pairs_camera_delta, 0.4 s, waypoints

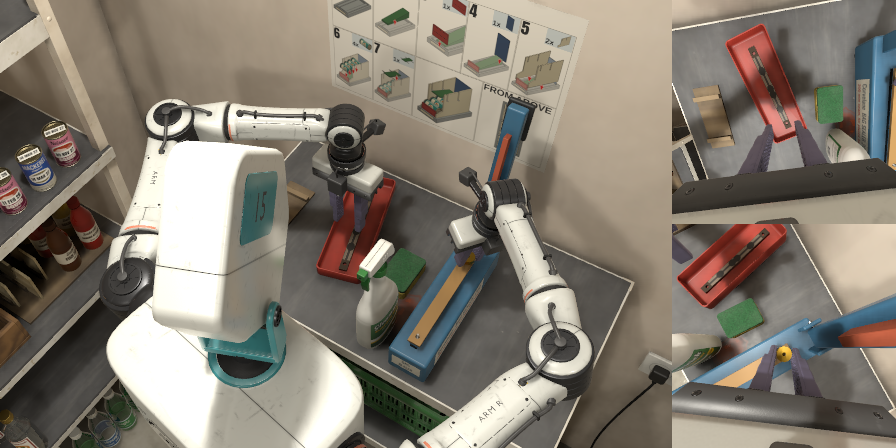R 260 63 1384, -5 40 91, 94 -29 18, 27. L 26 -10 1419, 4 61 79, 83 42 -36, 40. Camera 1253, -4 -61 -79

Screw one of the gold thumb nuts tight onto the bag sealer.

R: position x=+0 y=-1 z=+1 rotation rx=+1.8 ry=+29.7 rz=+38.8 grip=-10 | L: position x=+0 y=+0 z=+0
